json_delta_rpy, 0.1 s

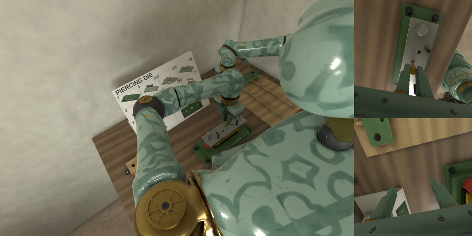R 564 -160 115, 0 0 -100, -97 -26 0, 68. L 379 -67 138, -3 -1 -100, -97 -26 3, 12. Base. Camera -12 215 779, 60 -12 -79, -33 -94 -12

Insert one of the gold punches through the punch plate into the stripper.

{"left": {"position": {"x": -0.3, "y": 0.3, "z": -7.6}, "grip": 0.00}}
